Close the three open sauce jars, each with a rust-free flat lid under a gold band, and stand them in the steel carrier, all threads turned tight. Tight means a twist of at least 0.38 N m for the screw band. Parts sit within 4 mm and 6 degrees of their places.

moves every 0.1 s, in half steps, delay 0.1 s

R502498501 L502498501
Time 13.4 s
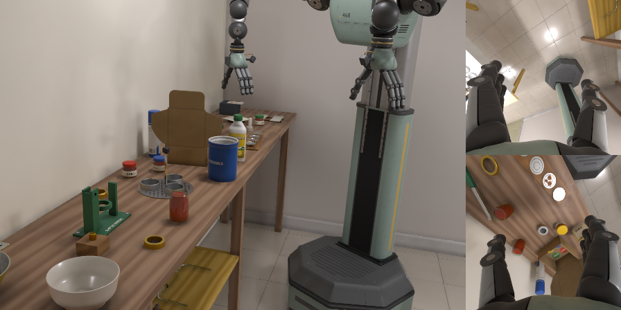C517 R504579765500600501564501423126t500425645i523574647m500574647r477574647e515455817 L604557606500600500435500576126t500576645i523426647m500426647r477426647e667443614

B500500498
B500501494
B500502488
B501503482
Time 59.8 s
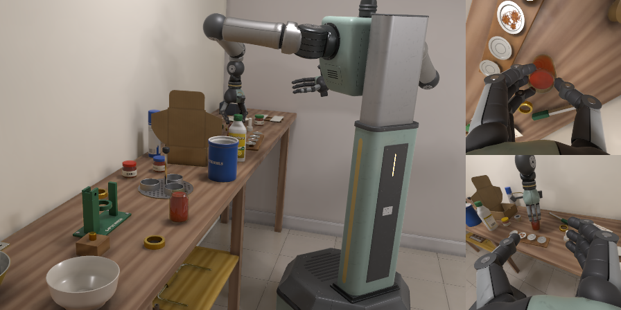C517 R578586815404521483483500599079t500451645i523547647m500547647r477547647e723567814 L504620789500600500406500465039t500525643i523479645m500469647r477480645e485517725

L500490497
L498484499
L500484500
L503486500
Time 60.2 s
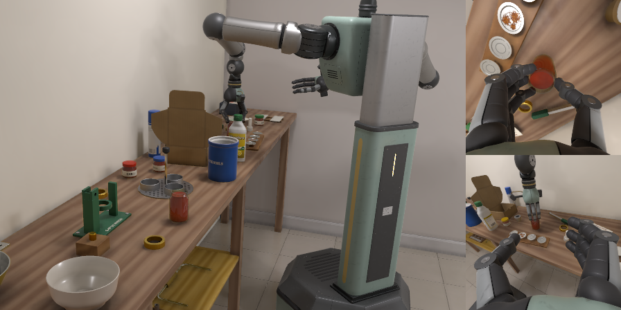C517 R577586815404521483483500599079t500451645i523547647m500547647r477547647e723567814 L503618788500600500406500465039t500526643i523480645m500469647r477481645e485516724

L503486500
L501490498
hold
hold
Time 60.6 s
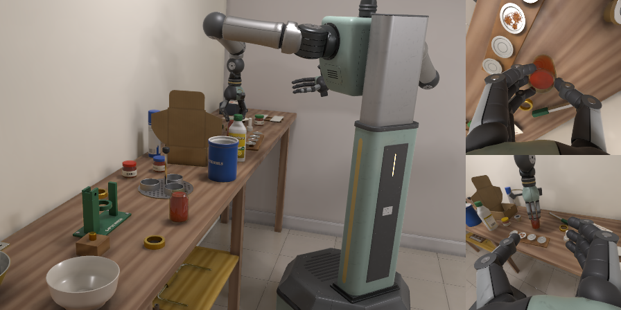C517 R578586815404521483483500599079t500451645i523547647m500547647r477547647e723567814 L504617788500600500406500465039t500526643i523480645m500469647r477481645e485516724

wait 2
L501480498
L503462500500498500500
L512440504500492500500e503472500
L526424509500486500500e511450512
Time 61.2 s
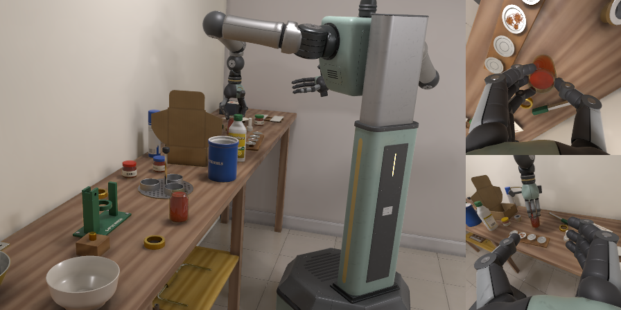C517 R577586815404521483483500599079t500451645i523547647m500547647r477547647e723567814 L504613788500600500406500465039t500526643i523480645m500469647r477481645e485514723

L550420521500472500500e520432526
L571428527500458500500e529438544
L587434535500448500500e536446558
L598440538500442500500e543444564
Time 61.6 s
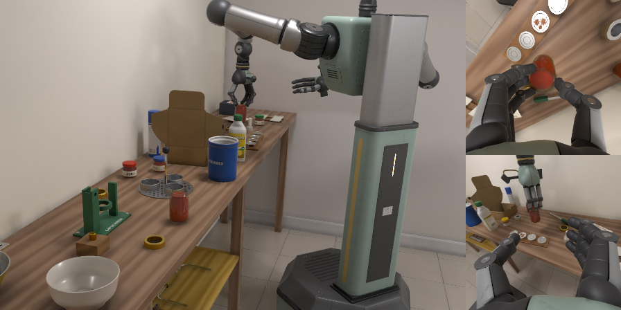C517 R577586815404521483483500599079t500451645i523547647m500547647r477547647e723567814 L514597793500600500416500446039t500526643i523480645m500469647r477481645e489502728

L604442541500438500500e551444567
L602442539500438500500e556448567
L601442541500438500500e559456564
L599444540501438498500e566454559
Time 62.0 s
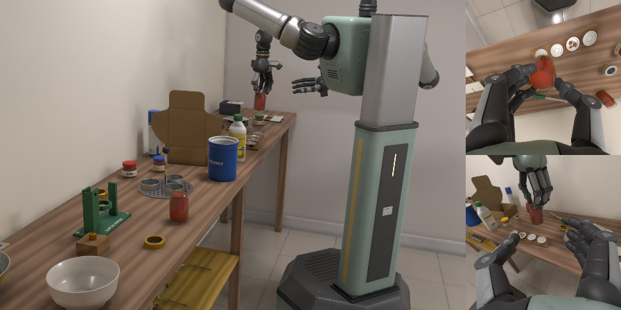C517 R578586815404521483483500599079t500451645i523547647m500547647r477547647e723567814 L536585802499600500448500415039t500526643i523480645m500469647r477481645e499490742

L597450536501444498500e566458552
L593456532501454498500e562474551
L585472526500468500500e553490549
L576482518500482500500e547496544
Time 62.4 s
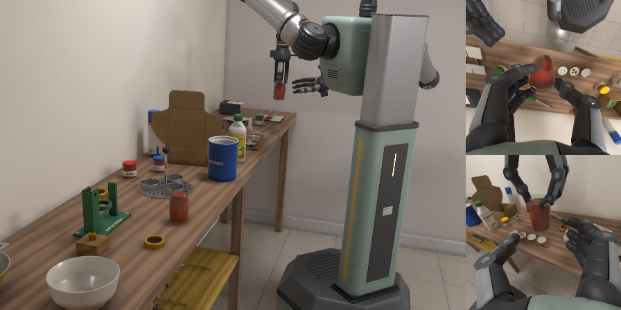C517 R578586815404521483483500599079t500451645i523547647m500547647r477547647e723567814 L557575810500600500486500401039t500526643i523480645m500469647r477481645e513481754

L568490512501492498500e542500537
L558494508e536500529
L540496504e528500520
L524496502e518500512
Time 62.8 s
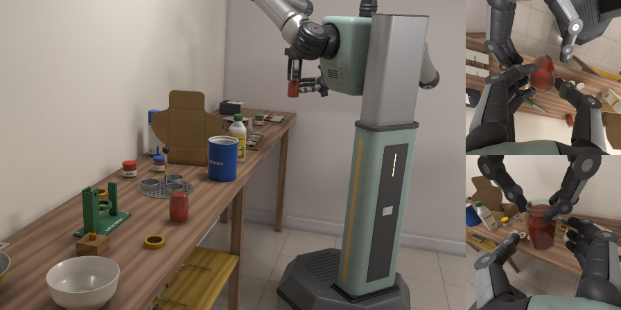C517 R578586815404521483483500599079t500451645i523547647m500547647r477547647e723567814 L573573814500600500495500400039t500526643i523480645m500469647r477481645e523481762

L510496498
Lt500473490m500527491r500511497
L498498496
hold
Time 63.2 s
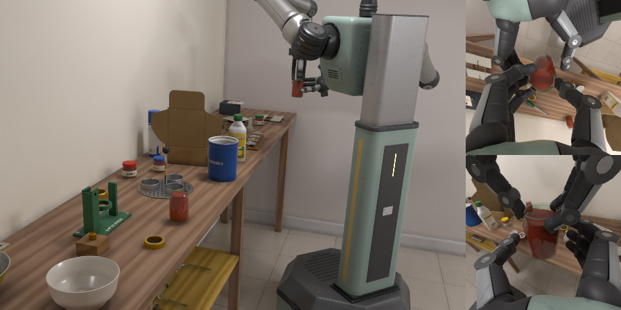C517 R578586815404521483483500599079t500451645i523547647m500547647r477547647e723567814 L576573814500600500495500400039t500526643i523480645m500469647r477481645e525480763

L500496497
hold
hold
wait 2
L495496496
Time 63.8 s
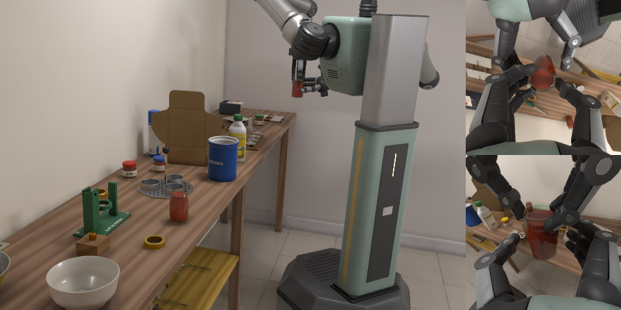C517 R578586815404521483483500599079t500451645i523547647m500547647r477547647e723567814 L576573814500600500495500400039t500526644i523480645m500470647r477481645e525481763

hold
hold
hold
Rt500503500i500496500m500496500r500496500
